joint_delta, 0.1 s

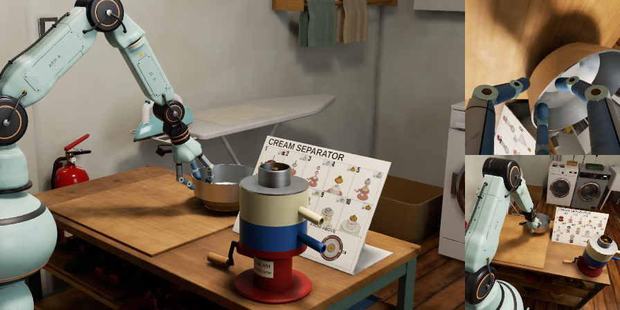R joints 7 39 107 9 5 -9, 576 -76 122, 41 -5 -91, 91 -11 41, 42, tips 0 -29 147, 25 15 147, -25 14 147. Torso joints 312. Base. Camera -715 -1511 721, 68 68 -26, 71 -71 0

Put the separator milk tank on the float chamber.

R499539487579473420499t500500500i500500500m500500500
